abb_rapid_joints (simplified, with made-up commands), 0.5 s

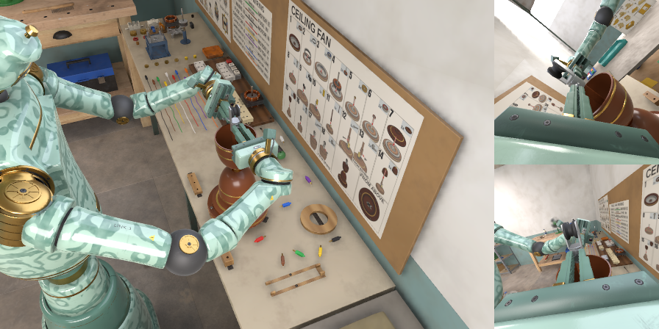R joints 69 28 -68 63 -42 74 -112, 556 -30 373, -7 100 2, 100 7 -1, 10. L joints 48 11 -18 70 135 -93 73, 556 35 366, 1 -100 1, -42 -1 -91, 2. Torso joints 415. Base. Camera 250 -867 1103, 26 67 -70, 93 -37 -1
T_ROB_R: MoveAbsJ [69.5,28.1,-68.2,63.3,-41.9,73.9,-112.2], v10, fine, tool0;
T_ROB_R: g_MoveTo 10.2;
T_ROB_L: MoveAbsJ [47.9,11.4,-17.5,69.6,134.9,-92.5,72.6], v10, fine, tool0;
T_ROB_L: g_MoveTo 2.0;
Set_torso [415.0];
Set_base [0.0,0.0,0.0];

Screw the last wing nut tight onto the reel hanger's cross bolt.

T_ROB_R: MoveAbsJ [69.6,27.8,-68.4,62.7,-42.1,74.5,-112.4], v10, fine, tool0;
T_ROB_R: g_MoveTo 0.1;
T_ROB_L: MoveAbsJ [46.8,5.7,-8.7,69.7,129.6,-100.9,25.3], v80, fine, tool0;
T_ROB_L: g_MoveTo 0.3;
Set_base [-0.1,0.0,0.0];
